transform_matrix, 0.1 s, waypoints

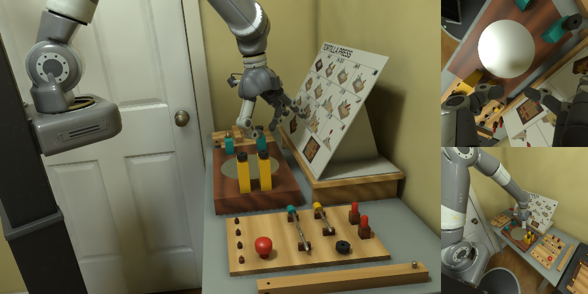R 468 -278 154, 7 -4 -100, 99 11 6, 36, tips 0 -31 158, 30 125 157, 0 28 160, -30 125 157. Base. Camera -100 -926 461, 51 78 -36, 81 -58 -11
matrix: -0.110 0.992 0.067 0.468 0.993 0.112 -0.041 -0.278 -0.048 0.062 -0.997 0.154; gripper: 0.036; thumb: 0.000 -0.031 0.158; index: 0.030 0.125 0.157; middle: 0.000 0.028 0.160; ring: -0.030 0.125 0.157
base: 0.000 0.000 0.000

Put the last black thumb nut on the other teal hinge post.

matrix: 0.020 0.999 0.042 0.426 0.999 -0.019 -0.031 -0.321 -0.031 0.042 -0.999 0.160; thumb: 0.000 -0.030 0.158; middle: 0.000 0.029 0.160; ring: -0.030 0.124 0.157
